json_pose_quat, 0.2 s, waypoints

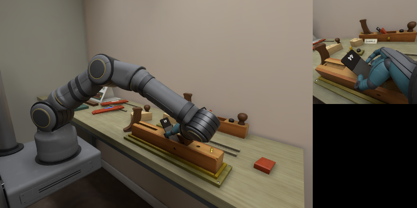R 326 -313 79, -4 81 -59, 100 2 -4, 24, tips 13 15 92, 13 65 92, 5 38 53. Base. Camera -122 -622 335, 74 62 -27, 65 -76 3
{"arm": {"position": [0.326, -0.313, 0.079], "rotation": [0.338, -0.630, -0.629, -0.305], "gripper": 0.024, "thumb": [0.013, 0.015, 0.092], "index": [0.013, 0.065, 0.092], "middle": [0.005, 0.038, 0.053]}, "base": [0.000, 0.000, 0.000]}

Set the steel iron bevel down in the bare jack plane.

{"arm": {"position": [0.325, -0.317, 0.070], "rotation": [0.330, -0.634, -0.633, -0.297], "gripper": 0.009, "thumb": [0.014, 0.031, 0.085], "index": [0.016, 0.047, 0.085], "middle": [0.005, 0.038, 0.052]}}
